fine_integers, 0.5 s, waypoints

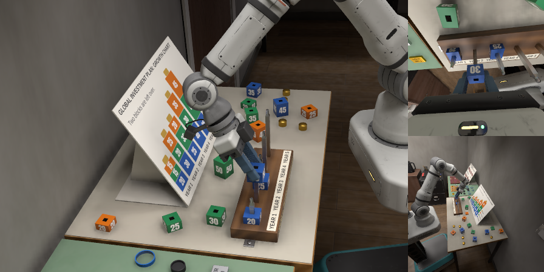R 465 174 124, -47 16 -87, -32 -95 0, 35. Base. Camera 594 1162 861, -2 -84 -54, -99 8 -8
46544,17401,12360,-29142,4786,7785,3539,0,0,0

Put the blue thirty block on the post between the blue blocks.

46479,17380,6391,-29140,4788,7798,0,22,0,-1
